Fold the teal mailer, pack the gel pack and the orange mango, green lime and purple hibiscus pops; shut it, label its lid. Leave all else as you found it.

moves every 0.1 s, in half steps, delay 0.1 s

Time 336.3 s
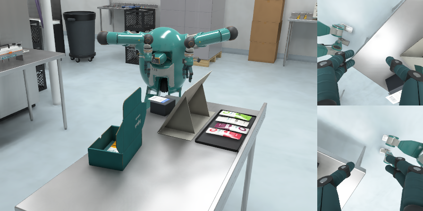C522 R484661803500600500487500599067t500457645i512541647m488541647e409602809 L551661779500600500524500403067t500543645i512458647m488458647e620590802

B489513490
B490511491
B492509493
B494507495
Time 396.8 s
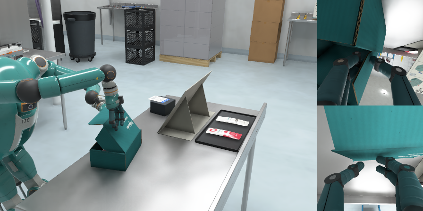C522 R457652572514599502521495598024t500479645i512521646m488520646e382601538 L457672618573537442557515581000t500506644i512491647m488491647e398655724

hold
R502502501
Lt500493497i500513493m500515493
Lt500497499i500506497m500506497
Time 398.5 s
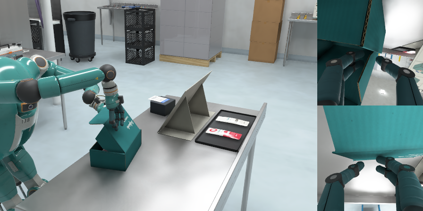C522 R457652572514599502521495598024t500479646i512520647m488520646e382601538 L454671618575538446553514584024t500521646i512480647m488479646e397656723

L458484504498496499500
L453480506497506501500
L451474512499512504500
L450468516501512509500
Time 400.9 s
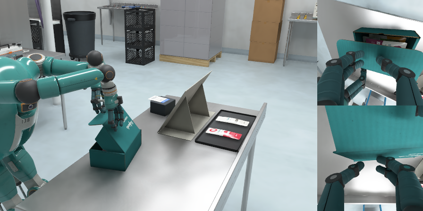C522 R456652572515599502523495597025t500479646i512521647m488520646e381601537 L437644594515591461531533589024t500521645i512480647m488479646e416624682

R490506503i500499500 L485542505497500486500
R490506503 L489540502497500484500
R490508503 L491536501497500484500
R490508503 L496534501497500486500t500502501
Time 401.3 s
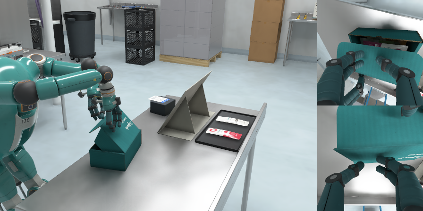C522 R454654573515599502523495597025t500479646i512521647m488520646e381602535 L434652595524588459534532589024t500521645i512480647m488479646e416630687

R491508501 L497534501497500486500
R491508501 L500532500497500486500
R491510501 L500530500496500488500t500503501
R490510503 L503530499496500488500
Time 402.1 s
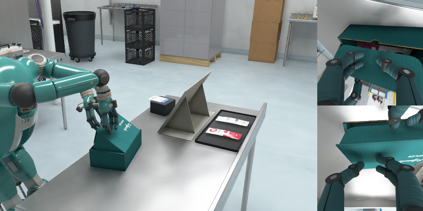C522 R450658573515599502523495597024t500479646i512521647m488520646e379603531 L434665595542579455540529587024t500521645i512480647m488479646e413640693

R490512503i500499499 L500516500
R490514503 L497512501499500497500t500503501
R490516503 L496510501499500497500
R489518502 L496506501t500503500
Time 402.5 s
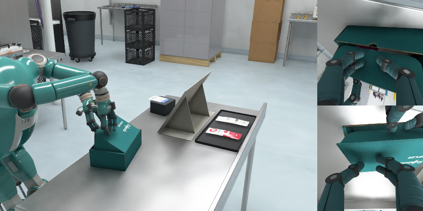C522 R448660574515599502523494597024t500479646i512520646m488520646e378604530 L434668595544577454541528587025t500522646i512480647m488479646e413641694

R487522502i500500501 L496504501
R484526503 L486498514
R482530504 L472488535
R479532505498500499500 L463482548
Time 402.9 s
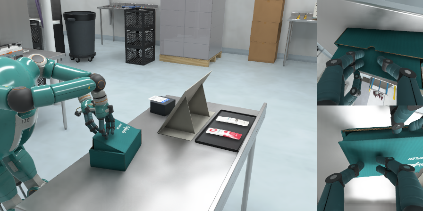C522 R446663574515599502523494597024t500479646i512520646m488520646e377606528 L432669596545577454541528587026t500523646i512480647m488479646e412642695

R481534506i500501501 L458482551t500499500
R484534503 L467488537t500498500
R487534502e498506495 L486496516500500500500
R490530503e499504497
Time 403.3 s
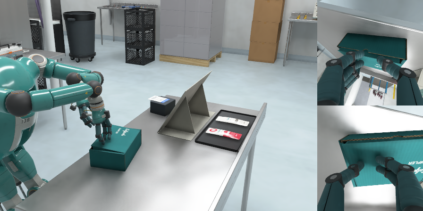C522 R442670575515599502523495597024t500479646i512520647m488520646e376609526 L424665606545576454542528587026t500523646i512480647m488479646e411641704

R495524502e501510498
R497516501t500499500
hold
Ri500500499
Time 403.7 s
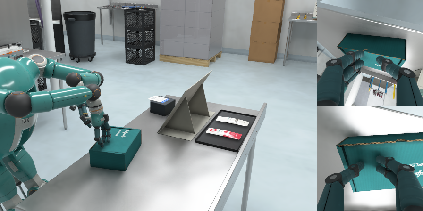C522 R440674576516599501523495597024t500479645i512521647m488520646e376610525 L424665606545576454541528587025t500522646i512480647m488479646e411642704

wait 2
R500496500t500498501 L512502530492496499500
R500474500 L531504579480488501500
R504458499503490499500 L542508613471484502500
R510456495502476494500t500500501 L542508619469482504500
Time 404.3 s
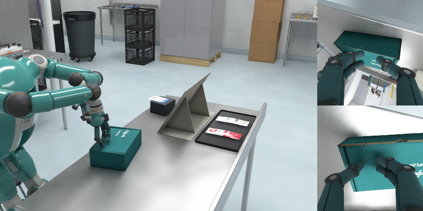C522 R440672575515599501523495597025t500478646i512521646m488520646e376609525 L427666614547574451538534586025t500522646i512480647m488479646e407643714

R516472485503462491500t500501500 L540510617469482504500
R523484478506448489500 L543510616470482502500
R525494477507440488500 L543510616471482502500
R525494479505438487500e487508484 L543510616471484502500
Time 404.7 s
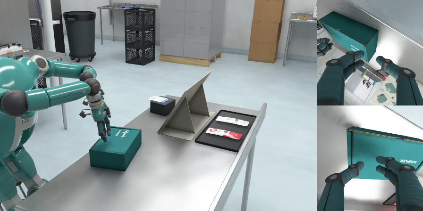C522 R444666573519598509495492600025t500478646i512521646m488520646e373608522 L437667640552562442525554580025t500522646i512480647m488479646e387642745

R525494479505436487500e491508488 L543510616470484502500
R527492478505436487500e496512494 L543510616470482502500
R527496478505438487500 L541514615469482504500
R528488481505438485500 L544508614467482503500
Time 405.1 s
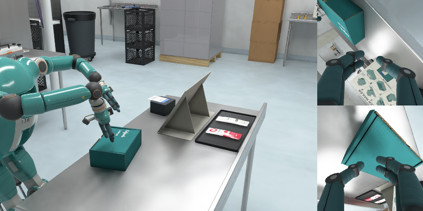C522 R449665569521595522450491586025t500479646i512521646m488520646e372611520 L446669665559550437514571569025t500522646i512480647m488479646e368629761

R525496479507436488500 L544512614469482504500
R526494480507436486500 L546508614470482502500
R527494478505438485500 L545506616470482502500
R526494480503438486500 L543510616470482502500
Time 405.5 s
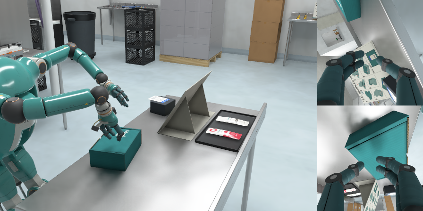C522 R455662564517592536416494553025t500479646i512521646m488520646e374615522 L456671690567537435504585552025t500522646i512480647m488479646e363611763

R519494488502452488500 L543510616470482502500
R510498497502478494500 L543510616470482502500
L542508613470482502500
L542508613469482504500
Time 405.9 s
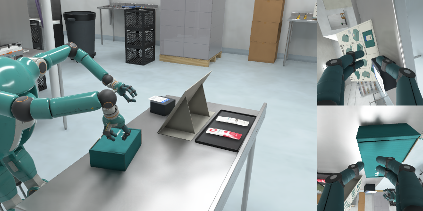C522 R459661562510590543403500523025t500479646i512521646m488520646e379616530 L465673716574523437497595531025t500522646i512480647m488479646e363614764

L543512605471484502500
R500500500 L544516589476484502500
L547524551482488502500
L548530509491494501500
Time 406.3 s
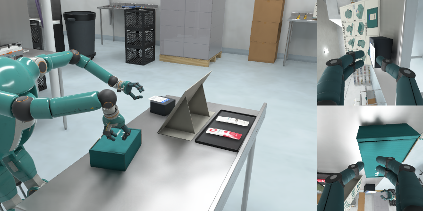C522 R459661562510590543403500523025t500479646i512521646m488520646e379616530 L473674736580513442492599512025t500522646i512480647m488479646e366625763

L536524490
L515510493500498500500
L503502499
hold
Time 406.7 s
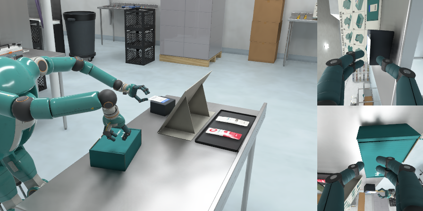C522 R459661562510590543403500524025t500479646i512521646m488520646e379616530 L482679738582511444491599506025t500522646i512480647m488479646e371634759

Lt500499500i500501500
L514500492t500495500i500505500m500505500
L533500478t500495500
L543500469t500495500i500505500m500505500
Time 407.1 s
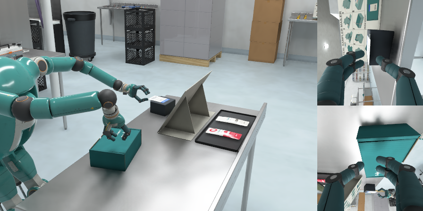C522 R459661562510590543403500524025t500479646i512521646m488520646e379616530 L483679738582511444491599506023t500521646i512481647m488480646e372634758

L542500473t500495500i500506500m500505500
L528500482t500495500i500505500m500505500
L511500493t500495500i500506500m500505500
Lt500495500i500506500m500505500
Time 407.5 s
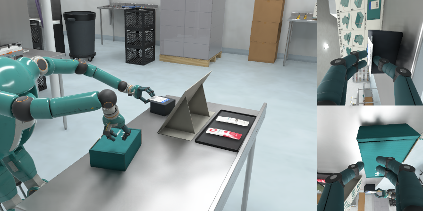C522 R459661562510590543403500524025t500479646i512521646m488520646e379616530 L491679732582511444491599506010t500514646i512488647m488486647e378638754

Lt500495500i500506500m500505500
Lt500495500i500505500m500505500
Lt500495500m500505500
Lt500497498i500504498m500502499
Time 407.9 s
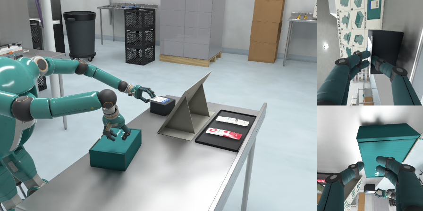C522 R459661562510590543403500524025t500479646i512521646m488520646e379616530 L491679732582511444491599506000t500509646i512493647m488492647e378638754

Lt500494496i500507496m500504497
L500496500t500490494i500510495m500507496
L500488500i500509496
L494474504
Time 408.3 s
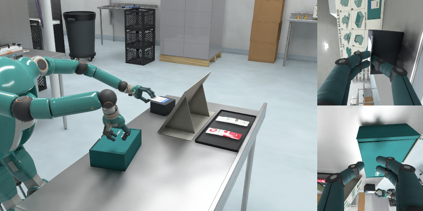C522 R459661562510590543403500524025t500479646i512521646m488520646e379616530 L491679732582511444491599506000t500508645i512494647m488493646e378637754

L486462508
L478454513
L477448515
L477446515
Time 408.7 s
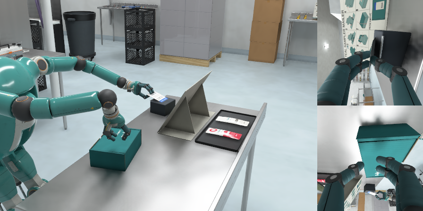C522 R459661562510590543403500524025t500479646i512521646m488520646e379616530 L489672734583511445491599506000t500507645i512495647m488494646e374631757

L476448515
L481460512
L492482505
hold
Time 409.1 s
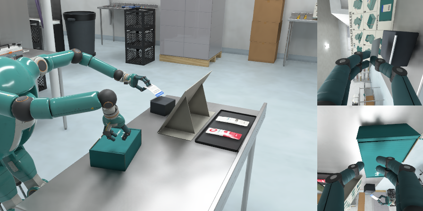C522 R459661562510590543403500524025t500479646i512521646m488520646e379616530 L484661737583511445491599506000t500507645i512495647m488494646e369621761

hold
Rt500502500 L498498493
Rt500506500i500492501m500492501 L489496455505496508500
Ri500490501m500491501 L480492414511494517500
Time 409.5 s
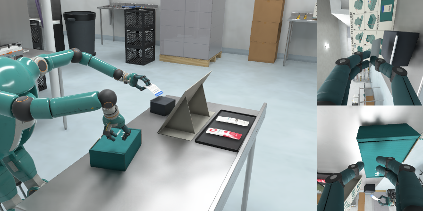C522 R459661562510590543403500524024t500479646i512521646m488520646e379616530 L484661736582511444491599506000t500507645i512495647m488494646e369621761

Rt500506500i500495500m500495500 L473490392511494521500
Ri500498499m500498499 L474494395511494521500
R502500501t500506498i500496498m500495498 L480496420509494516500e494482500
Rt500503500i500497500m500497500 L487498448507496511500
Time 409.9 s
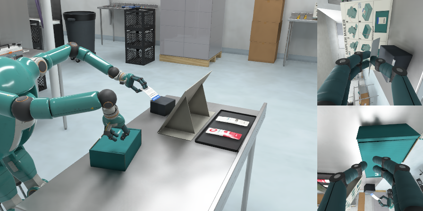C522 R459661562510590543403500524010t500486646i512513647m488513647e379616530 L479659716583526450477597513000t500507645i512495646m488494646e365611762

Rt500505498i500496499m500496499 L489500460504500508500
R500500500t500510495i500493497m500493497 L488500457504500506500e488564510
Rt500499501i500500501m500501501e500494500 L488498462504498506500e481590510
Rt500496502 L488498464504496508500e489588502
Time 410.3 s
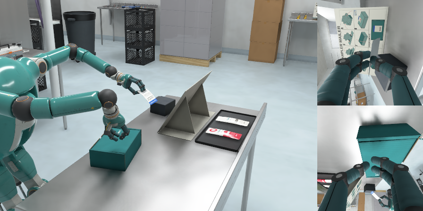C522 R459661562510590543403500524002t500490644i512510646m488509646e379616530 L477659707582533452471594516000t500507645i512495646m488494646e364617763

Ri500503502m500504502 L483488434504496506500
L477498404505494508500
L477492394504492508500
L475492393502492505500
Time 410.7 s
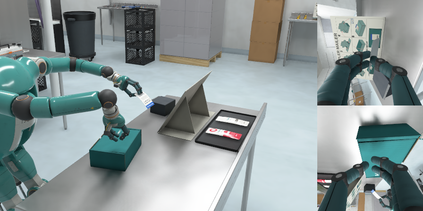C522 R459661562510590543403500524004t500489645i512510647m488510647e379615530 L472659692581540457465592519000t500507645i512495646m488494646e365638761

L473496394502492501500
L473496394501492498500
L473496392499494497500
L473498392498494495500
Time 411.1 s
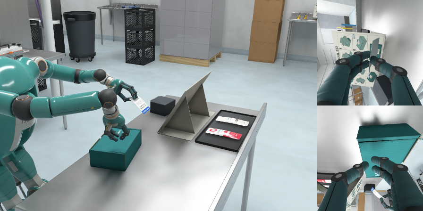C522 R459661562510590543403500524005t500489645i512510647m488511647e379615530 L467657668583541462463591517000t500507645i512495646m488494646e376654749

L473498392498492495500
L473498392499492496500
L473498392499494496500e548534396
L473500392499494497500e543528394
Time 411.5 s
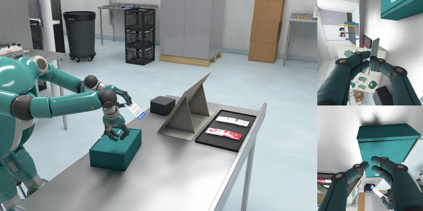C522 R459661562510590543403500524005t500489645i512510647m488511647e379615530 L461656645586538466465593514000t500507645i512495646m488494646e387666728

L473500392499492497500e535524387
L473500392499492497500e526516382
L473502392500492500500e519510383
L473502392500494500500e512504385
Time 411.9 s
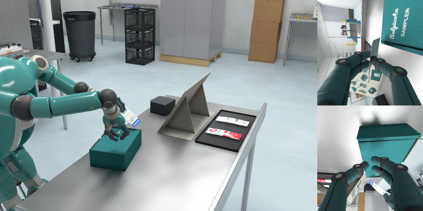C522 R459661562510590543403500524005t500489645i512510647m488511647e379615530 L455656621589535471467594511000t500507645i512495646m488494646e395671704

L473502392501494498500e507498388
L473502394501492498500e500492389
L473502394498492499500e494486389
L476500402498494499500e491484403
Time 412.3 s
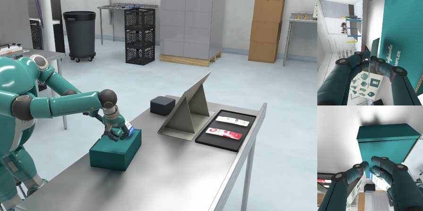C522 R459661562510590543403500524005t500489645i512510647m488511647e379615530 L449656598591534476467594510000t500507645i512495646m488494646e396671679

L485502441
hold
hold
hold
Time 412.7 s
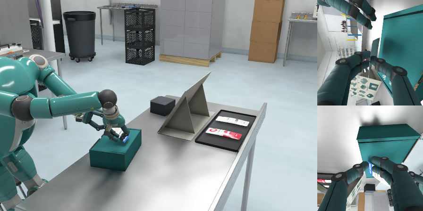C522 R459661561510590543403500524005t500489645i512510647m488511647e379615530 L446656585592534479467594508000t500507645i512495646m488494646e395668665

L500500500
hold
L499506502
L500516506500498500500
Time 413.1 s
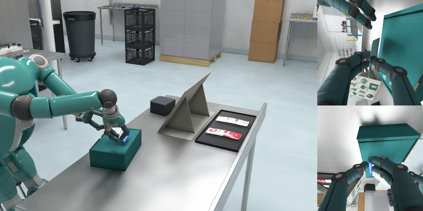C522 R459661562510590543403500524005t500489645i512510647m488511647e379615530 L446656585591534478467594508000t500507645i512495646m488494646e395669665

L497524508
L494528504
R502508518497498501500 L492528504
R506518543493500502500 L493528502
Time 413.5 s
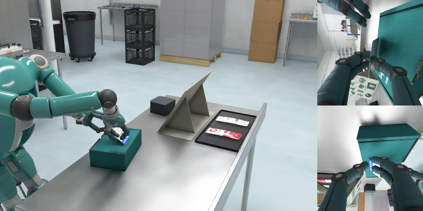C522 R459661562510590543403500524005t500489645i512510647m488511647e379615530 L445661586592534479467594508000t500507645i512495646m488494646e393671667

R508526560490500503500 L493530502
R509528563489500502500 L493528502
R507528558491502501500 L495520502
R505526551493502502500
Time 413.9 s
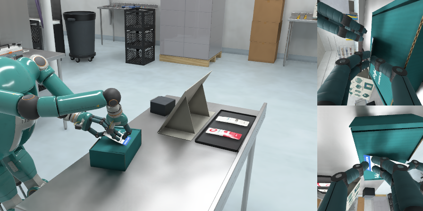C522 R461666573509593537403500523005t500489645i512510647m488511647e383616536 L443667587592534479467594508000t500507645i512495646m488494646e391674669

R504524536495500502500 L500502500
R502520518
R501518503
R501520498
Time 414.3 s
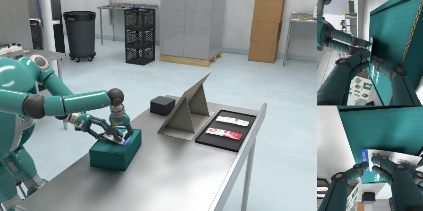C522 R462671581508594533403500524005t500489645i512510647m488511647e385618541 L443668587592534479467594508000t500507645i512495646m488494646e390675669

R500514500
R500512500
Ri500501501
hold
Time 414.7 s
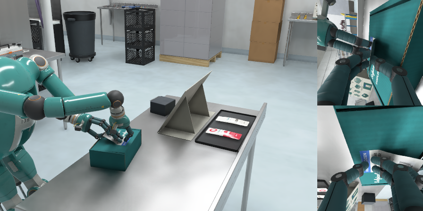C522 R461673581508594533403500524004t500489645i512510646m488511647e385619542 L443668587592534479467594508000t500507645i512495646m488494646e390675669

Lt500492497i500507497
Ri500502502 Lt500496499i500503499m500503499
R503508499 Lt500501500i500499500m500499500
Lt500502500i500498500m500498500
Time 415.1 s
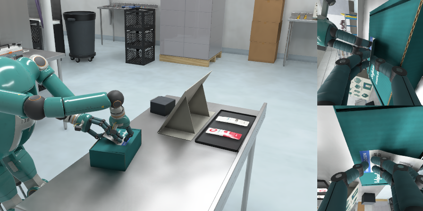C522 R461673581508594533403499524004t500489645i512509646m488511647e385619542 L443668587592534479467594508000t500507645i512495647m488494646e390675669

Ri500502502 Lt500503500i500497500m500497500
Ri500502502 Lt500504500i500496500m500496500
Lt500508500i500491500m500493500
Lt500509500
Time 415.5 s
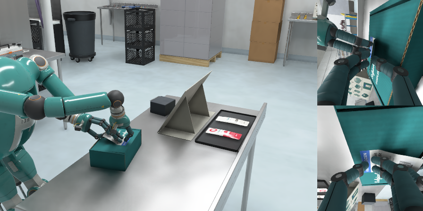C522 R461673580508594533403499524005t500489645i512510646m488511647e385619542 L443668587592534479467594508002t500510645i512492647m488491646e390675669

Ri500503502 Lt500509501m500495501
L498502499t500507501
L493504502t500506501
L489504502e501500503
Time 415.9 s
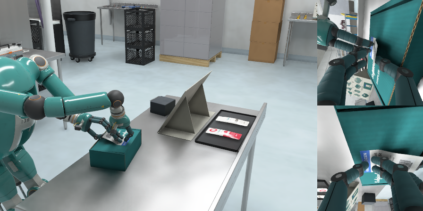C522 R462673580508594533403500524005t500489645i512510646m488511647e385619542 L443668587592534479467594508016t500518645i512484647m488485647e390675669

Ri500503502 L487504502
L484504503
L483504505t500500499
L486504503t500499499
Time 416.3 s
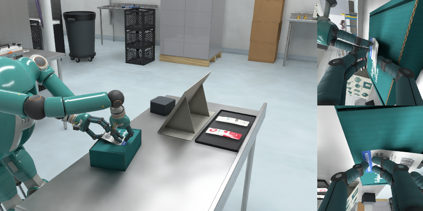C522 R462673581508594534403499524005t500489645i512511647m488511647e385619542 L441668587592534479467594508020t500522646i512484647m488484647e390675669

L484502503t500497499
Ri500500501 L479502505t500497499
Ri500498501 L473502505t500496499
R499512496499500497500i500496500 L472498513t500496498
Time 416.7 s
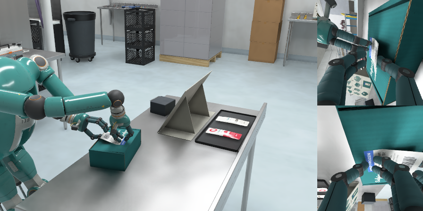C522 R462672581507594534403499524007t500489645i512514648m488511647e385619542 L439668588592534479467594508020t500522646i512484647m488484647e390676670

Ri500493499 L472494524t500495498
Ri500492498 L481486542
R503514497i500491498 L491480559t500495498e508502543
L499476566t500496498e511498551
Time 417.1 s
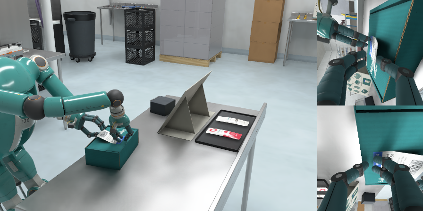C522 R461672581508594534403500523007t500489645i512515648m488511647e385619541 L434667591592534479467594508019t500520646i512484647m488484647e388678673

L505476568e509498552
L506484549
L504494523
Lt500500501
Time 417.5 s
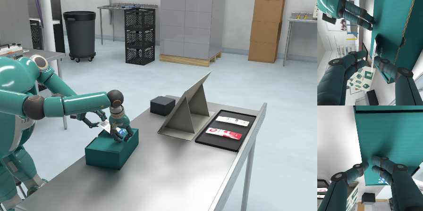C522 R461673581508594533403500524005t500489645i512510647m488511647e385619541 L434662606592534479467594508014t500516644i512484647m488484647e390678684

Lt500501501
Ri500497499
Lt500501501
Lt500502501
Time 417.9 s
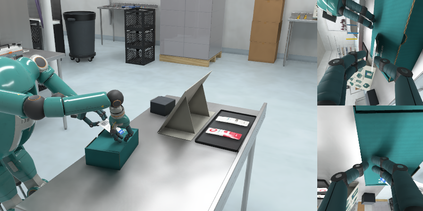C522 R461673581508594533403500523005t500489645i512510647m488511647e385619541 L434662607592534479467594508015t500516645i512484647m488484647e390678684

Ri500498500 L503502499
hold
L503502499
Ri500499500 L503502499
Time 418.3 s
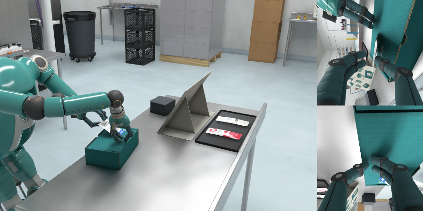C522 R461673581508594533403500523004t500489645i512509646m488511647e385619541 L434662607592534479467594508016t500518646i512484647m488484647e390678684

hold
R503506499 Lt500495500i500505500m500505500
R501496498i500499501
R501484496e499486496 Lt500494500i500505500m500506500
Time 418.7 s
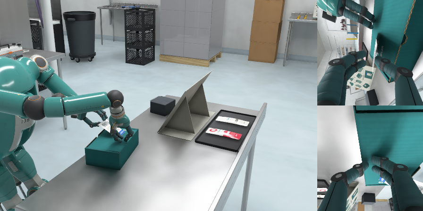C522 R461673581508594533403500523004t500489645i512510646m488511647e385619541 L435662607592534479467594508016t500518646i512484647m488484647e390678684

R497474490506502502500i500500501e493482489 Lt500495500i500505500m500506500
R489472479512502502500i500501500 L500500500t500495500i500505500m500506500
R482472457524504504500 Lt500495500i500505500m500506500
R474474442531506509500 Lt500499499i500501499m500501499
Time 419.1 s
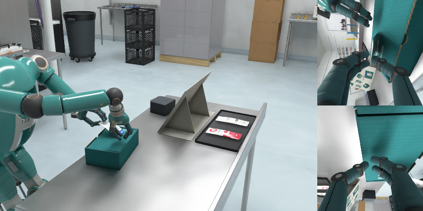C522 R461668578508593537403498525004t500489645i512509647m488511647e384617538 L435662607592534479467594508001t500510646i512491647m488492647e390678684

R471474434535506510500i500501500 Lt500496498i500503498m500503498
R473476441533504508500 L500496500t500492496i500506497m500506497
R483486464521502506500 L500482500t500490495i500507497m500507496
L502468494
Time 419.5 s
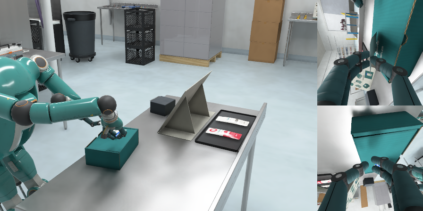C522 R455662566504582558405486527005t500489645i512510647m488511647e378620528 L435662607592534479467594508000t500508645i512493646m488494646e390678684

R501500503500500500500 L508470477500502500500i500507497m500508497
L515480459
L521486442500504500500e516476457
L523494436500506500500m500507497
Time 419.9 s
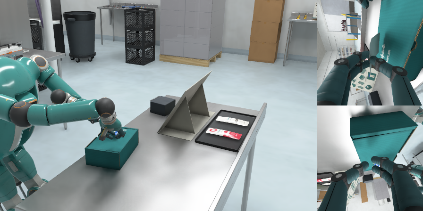C522 R454661565504580560405485527005t500489645i512510647m488511647e377620527 L437656602591534478467594508000t500507644i512493646m488495646e393675678

L521504444500506500500
L516510457
L508508477
L502504494500502500500
